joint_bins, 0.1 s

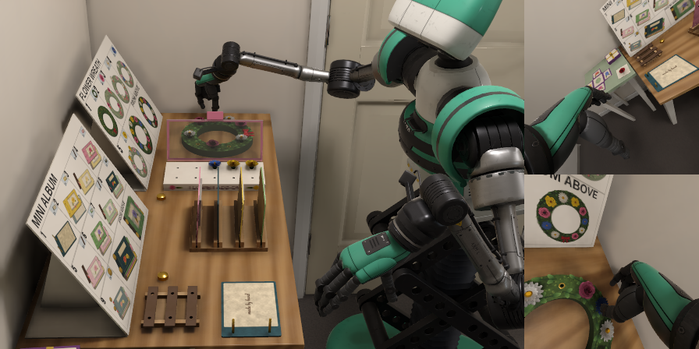R joints 37 51 -10 82 20 -85 51, 550 -555 59, -7 -4 -100, 57 -82 -1, 25, tips 15 19 124, 15 75 125, 7 43 71, -10 41 62, -21 40 56. L joints 3 43 53 126 63 -107 -4, 360 473 206, 0 0 -100, -100 0 0, 96, tips 15 12 123, 21 -106 124, 4 -106 125, -13 -107 122, -28 -104 102. Torso joints 209. Base. Camera 630 1263 924, -12 -85 -52, -99 12 3

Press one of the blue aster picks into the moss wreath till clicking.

128 127 127 126 127 130 128 68 128 128 128 128 128 128 128 128 128 128 128 129 127 128 129 128 128 128 128 128 128 128 255 128 128 128 128 128 128 128 128 128 128 128 128 128 128 128 128 128 128 128
